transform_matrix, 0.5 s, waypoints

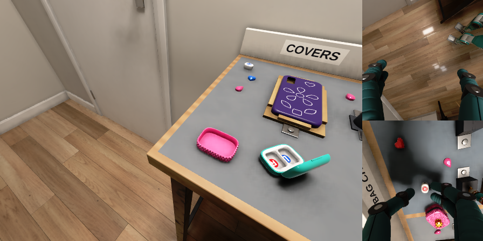R 328 -513 36, 2 0 -100, -69 72 -1, 28, tips 0 -23 145, 12 22 146, -12 22 146. L 456 358 237, 0 0 -100, -90 -43 0, 126, tips 0 75 145, 12 -74 147, -12 -74 147. Base. Head -6 45. Camera 189 -8 194, 71 -7 -70, -10 -99 0
right matrix: -0.720 -0.694 0.015 0.328 -0.694 0.720 0.001 -0.513 -0.012 -0.010 -1.000 0.036; gripper: 0.028; thumb: 0.000 -0.023 0.145; index: 0.012 0.022 0.146; middle: -0.012 0.022 0.146
left matrix: 0.430 -0.903 0.004 0.456 -0.903 -0.430 -0.001 0.358 0.003 -0.003 -1.000 0.237; gripper: 0.126; thumb: 0.000 0.075 0.145; index: 0.012 -0.074 0.147; middle: -0.012 -0.074 0.147
base: 0.000 0.000 0.000
head: -0.101 0.781

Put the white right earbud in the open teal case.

right matrix: -0.720 -0.694 0.015 0.328 -0.694 0.720 0.001 -0.513 -0.011 -0.009 -1.000 0.022; gripper: 0.029; index: 0.012 0.023 0.146; middle: -0.012 0.023 0.146
head: -0.099 0.780
